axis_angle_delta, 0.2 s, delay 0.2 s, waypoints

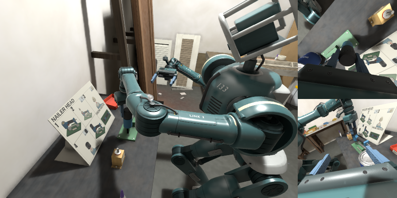R 338 -291 836, 31 91 -27, 93 -35 -10, 110. L 489 -37 774, 0 -1 -100, 82 57 0, 45. Base. Camera 340 617 1271, 6 -85 -52, -99 -11 5

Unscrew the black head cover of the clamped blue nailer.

left position: 0.1 0.0 0.0; rotation: 0.00 0.00 1.00 4.5; gripper: 3.5
base: 0.0 0.0 0.0
